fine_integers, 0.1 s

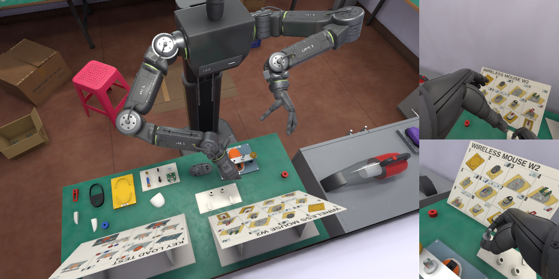R 530 -90 121, -1 41 -91, 100 3 1, 6, tips 13 26 104, 14 52 105, 6 38 53, -8 34 48, -18 35 43. L 501 35 371, 42 -62 -66, -85 -53 -5, 81, tips 13 10 103, 18 -89 104, 3 -89 105, -11 -90 102, -24 -88 86. Base. Camera 823 -335 1028, -46 19 -87, 37 93 0
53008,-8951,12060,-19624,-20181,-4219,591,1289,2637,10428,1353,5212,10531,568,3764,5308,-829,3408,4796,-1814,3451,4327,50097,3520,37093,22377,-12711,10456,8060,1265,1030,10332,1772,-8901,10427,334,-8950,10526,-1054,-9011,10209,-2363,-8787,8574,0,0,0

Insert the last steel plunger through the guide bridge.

48004,-7189,12549,-19567,-20167,-4163,0,1377,3591,10159,1477,4252,10243,569,3775,5293,-833,3425,4785,-1750,3385,4363,50168,3542,37056,22385,-12700,10444,8060,1265,1029,10332,1772,-8901,10426,334,-8950,10526,-1054,-9011,10209,-2363,-8787,8574,-2,-12,-2
